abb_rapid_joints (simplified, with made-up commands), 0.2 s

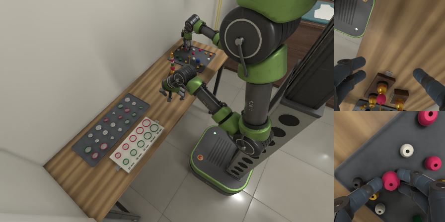R joints 13 13 84 -15 -59 -156, 596 -363 848, 1 0 -100, -83 55 0, 21, tips 0 -18 145, 12 19 146, -12 20 147. L joints -13 -25 135 -12 -69 -140, 376 144 936, 10 -25 -96, 93 37 0, 71, tips 0 45 145, 12 -43 146, -12 -43 147. Torso joints 683. Base. Camera 29 603 1629, 38 -42 -82, -82 -57 -8
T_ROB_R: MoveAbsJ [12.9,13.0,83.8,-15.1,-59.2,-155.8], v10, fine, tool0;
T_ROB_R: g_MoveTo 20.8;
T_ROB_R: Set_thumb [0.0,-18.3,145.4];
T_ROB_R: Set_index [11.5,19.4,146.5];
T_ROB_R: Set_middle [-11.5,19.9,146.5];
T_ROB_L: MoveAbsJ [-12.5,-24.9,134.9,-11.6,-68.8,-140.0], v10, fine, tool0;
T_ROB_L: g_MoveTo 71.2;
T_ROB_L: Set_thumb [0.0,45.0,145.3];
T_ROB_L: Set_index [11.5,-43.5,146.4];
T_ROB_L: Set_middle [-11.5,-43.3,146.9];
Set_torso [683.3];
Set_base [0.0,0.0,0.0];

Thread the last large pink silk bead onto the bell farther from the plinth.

T_ROB_R: MoveAbsJ [12.5,12.5,87.1,-15.0,-62.0,-156.1], v80, fine, tool0;
T_ROB_R: g_MoveTo 6.2;
T_ROB_R: Set_thumb [0.0,-14.9,144.3];
T_ROB_R: Set_index [11.5,18.1,146.5];
T_ROB_R: Set_middle [-11.5,18.3,146.6];
T_ROB_L: MoveAbsJ [-12.6,-25.0,135.0,-11.6,-68.8,-140.0], v10, fine, tool0;
T_ROB_L: g_MoveTo 71.7;
T_ROB_L: Set_thumb [0.0,44.6,145.2];
T_ROB_L: Set_index [11.5,-43.2,146.4];
T_ROB_L: Set_middle [-11.5,-43.2,146.8];
